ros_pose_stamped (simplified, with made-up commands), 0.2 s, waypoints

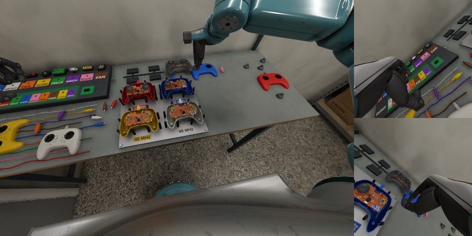R 583 -165 118, 0 0 -100, 100 -4 0, 1, tips 16 35 124, 16 56 125, 7 44 66. L 528 390 142, 0 0 -100, -100 0 0, 28, tips 16 -17 107, 16 -77 108, 6 -43 74. Base. Camera 199 -13 400, 50 -10 -86, -19 -98 0
right_pose: {position: {x: 0.5831, y: -0.1646, z: 0.1181}, orientation: {x: 0.723, y: 0.691, z: 0.000, w: 0.003}}
right_gripper: {position: 0.0006}
right_thumb: {thumb_x: 0.0162, thumb_y: 0.0345, thumb_z: 0.1244}
right_index: {index_x: 0.0162, index_y: 0.0565, index_z: 0.1252}
right_middle: {middle_x: 0.0068, middle_y: 0.0437, middle_z: 0.0663}
left_pose: {position: {x: 0.5281, y: 0.3901, z: 0.1421}, orientation: {x: -0.709, y: 0.705, z: 0.002, w: 0.001}}
left_gripper: {position: 0.0285}
left_thumb: {thumb_x: 0.0162, thumb_y: -0.0168, thumb_z: 0.1066}
left_index: {index_x: 0.0159, index_y: -0.0771, index_z: 0.1080}
left_middle: {middle_x: 0.0062, middle_y: -0.0434, middle_z: 0.0739}
base: {forward: 0.0000, left: 0.0000, turn_left: 0.000}

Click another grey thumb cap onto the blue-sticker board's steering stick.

right_pose: {position: {x: 0.5701, y: -0.1214, z: 0.1101}, orientation: {x: 0.714, y: 0.701, z: 0.000, w: 0.003}}
right_gripper: {position: 0.0000}
right_thumb: {thumb_x: 0.0169, thumb_y: 0.0395, thumb_z: 0.1232}
right_index: {index_x: 0.0166, index_y: 0.0523, index_z: 0.1243}
right_middle: {middle_x: 0.0067, middle_y: 0.0437, middle_z: 0.0661}
left_pose: {position: {x: 0.5277, y: 0.3903, z: 0.1417}, orientation: {x: -0.709, y: 0.705, z: 0.002, w: 0.001}}
left_gripper: {position: 0.0283}
left_thumb: {thumb_x: 0.0158, thumb_y: -0.0165, thumb_z: 0.1063}
left_index: {index_x: 0.0156, index_y: -0.0769, index_z: 0.1079}
left_middle: {middle_x: 0.0062, middle_y: -0.0434, middle_z: 0.0740}
